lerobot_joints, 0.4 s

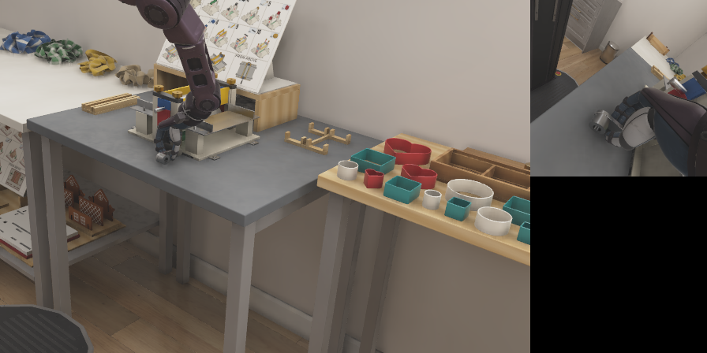R joints 56 50 -119 61 -21 44 53, 363 -279 837, -6 3 -100, 0 100 3, 20, tips 13 23 105, 20 56 105, 6 56 106, -8 34 56, -18 33 50. Torso joints 855. Base. Camera -628 -1287 1415, 75 53 -40, 61 -79 8
{"j1.pos": 56.1, "j2.pos": 49.9, "j3.pos": -118.9, "j4.pos": 60.7, "j5.pos": -21.1, "j6.pos": 44.4, "j7.pos": 53.4, "grip.pos": 25, "thumb_x.pos": 12.7, "thumb_y.pos": 23.2, "thumb_z.pos": 104.8, "index_x.pos": 19.7, "index_y.pos": 55.7, "index_z.pos": 105.0, "middle_x.pos": 5.6, "middle_y.pos": 55.6, "middle_z.pos": 105.7, "ring_x.pos": -8.3, "ring_y.pos": 34.3, "ring_z.pos": 55.7, "little_x.pos": -18.0, "little_y.pos": 33.1, "little_z.pos": 50.0, "t1.pos": 855.0, "forward.pos": 0.0, "left.pos": 0.0, "turn_left.pos": 0.0}

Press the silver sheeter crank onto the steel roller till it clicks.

{"j1.pos": 55.7, "j2.pos": 49.7, "j3.pos": -118.7, "j4.pos": 60.3, "j5.pos": -21.0, "j6.pos": 44.3, "j7.pos": 53.1, "grip.pos": 17, "thumb_x.pos": 12.7, "thumb_y.pos": 29.2, "thumb_z.pos": 104.7, "index_x.pos": 19.7, "index_y.pos": 51.7, "index_z.pos": 106.0, "middle_x.pos": 5.6, "middle_y.pos": 49.6, "middle_z.pos": 105.7, "ring_x.pos": -8.3, "ring_y.pos": 34.4, "ring_z.pos": 55.7, "little_x.pos": -17.8, "little_y.pos": 33.2, "little_z.pos": 50.0, "t1.pos": 855.1, "forward.pos": -0.1, "left.pos": 0.0, "turn_left.pos": 0.0}
